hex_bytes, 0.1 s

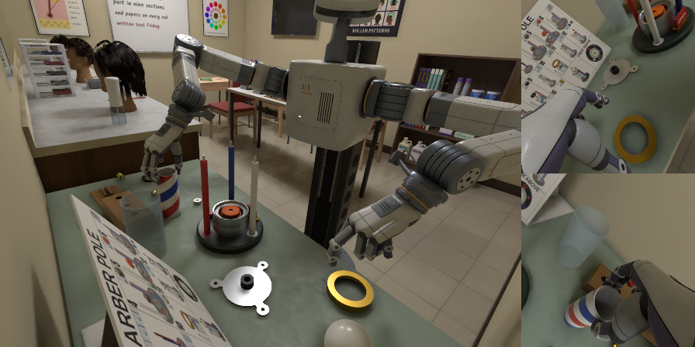R -244 338 665, 0 100 0, -62 0 -78, 52, tips 15 13 124, 24 80 126, 6 79 126, -10 40 66, -21 40 59. L 213 363 402, 0 100 0, 99 0 15, 96, tips 15 12 123, 24 -105 125, 6 -106 125, -10 -41 66, -22 -39 60. Base. Camera 470, 2 44 90, 100 -5 0

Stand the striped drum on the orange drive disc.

80080080080080080078B8008008008007F080080080680F800800800800800800800800800800800800000800800800800800800800800800800800800800800800800800800
